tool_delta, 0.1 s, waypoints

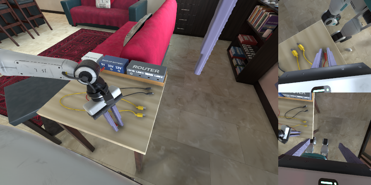R 184 136 164, 0 100 0, 93 0 -37, 128. L -91 459 221, 23 95 -20, -65 0 -76, 19. Base. Camera 483, 0 75 66, 100 0 0

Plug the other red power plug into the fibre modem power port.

R500500500 L473500499500500500500 B500500500
